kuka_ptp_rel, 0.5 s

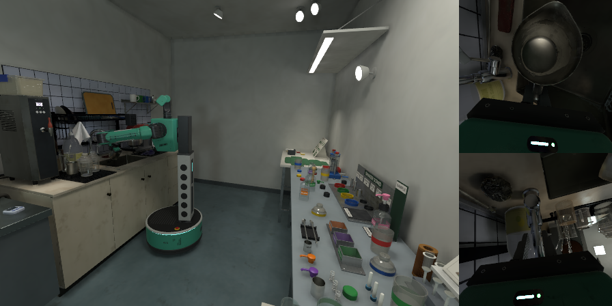R joints 76 25 -75 48 -59 53 -62, 854 -124 194, 32 75 -57, -92 39 -1, 27. L joints 81 17 -96 93 48 -62 -19, 674 -54 129, 55 -24 -80, -77 22 -60, 8. Torso joints 638. Base. Camera -623 1944 605, 4 -98 -20, -100 -5 4

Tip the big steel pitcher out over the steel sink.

R: PTP_REL {A1 0.02, A2 0.20, A3 -0.08, A4 0.48, A5 -0.09, A6 -0.17, A7 0.28}
L: PTP_REL {A1 -1.97, A2 -7.92, A3 8.71, A4 -25.92, A5 29.82, A6 -11.73, A7 -5.81}
L: GRIP(0.0)
